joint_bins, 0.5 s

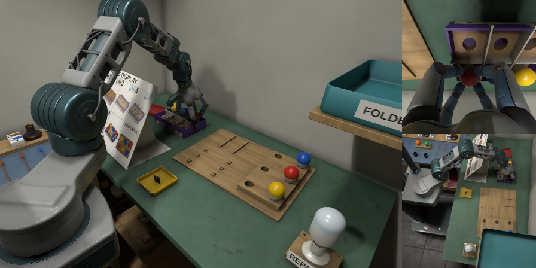R joints -40 22 43 87 6 30 -32, 707 246 70, 35 2 -94, 65 72 26, 36, tips 0 -28 157, 29 0 157, 0 28 158, -27 0 157. Torso joints 590. Base. Camera 40 -422 533, 63 59 -51, 70 -72 3

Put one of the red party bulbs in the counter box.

128 128 128 128 128 128 128 62 128 115 133 144 128 134 129 147 137 114 128 133 128 128 128 128
